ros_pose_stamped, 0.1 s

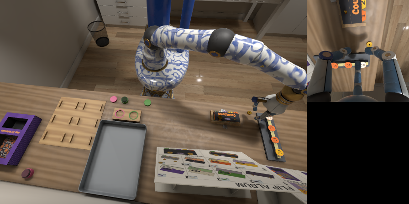R 340 561 87, 1 0 -100, -82 57 -1, 39, tips 0 -27 146, 24 14 146, -24 13 146. Base. Camera 682 81 746, -47 -8 -88, -12 99 -2
pose: {position: {x: 0.3401, y: 0.5608, z: 0.0865}, orientation: {x: -0.464, y: 0.886, z: -0.005, w: 0.004}}
gripper: {position: 0.0392}
thumb: {thumb_x: 0.0000, thumb_y: -0.0274, thumb_z: 0.1462}
index: {index_x: 0.0241, index_y: 0.0141, index_z: 0.1460}
middle: {middle_x: -0.0239, middle_y: 0.0135, middle_z: 0.1465}
base: {forward: 0.0000, left: 0.0000, turn_left: 0.000}

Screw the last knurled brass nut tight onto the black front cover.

pose: {position: {x: 0.3210, y: 0.5635, z: 0.0842}, orientation: {x: -0.614, y: 0.789, z: -0.002, w: 0.001}}
gripper: {position: 0.0390}
thumb: {thumb_x: 0.0000, thumb_y: -0.0275, thumb_z: 0.1462}
index: {index_x: 0.0239, index_y: 0.0139, index_z: 0.1460}
middle: {middle_x: -0.0245, middle_y: 0.0141, middle_z: 0.1462}
